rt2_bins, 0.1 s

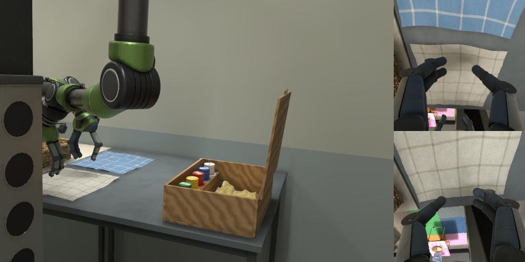R 252 152 872, 0 -1 -100, 2 -100 1, 50, tips 0 -34 145, 12 33 146, -12 33 147. L 446 157 873, 0 0 -100, 2 -100 0, 47, tips 0 33 146, 12 -32 147, -12 -32 147. Base. Camera -559 -634 1200, 92 35 -18, 36 -93 5

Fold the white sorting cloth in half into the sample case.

0 128 127 127 128 128 128 153 128 128 128 128 128 128 128 128 128 128 128 128 128 128 128 159 128 128 128 128 128 128 128 128 128 128 128 128
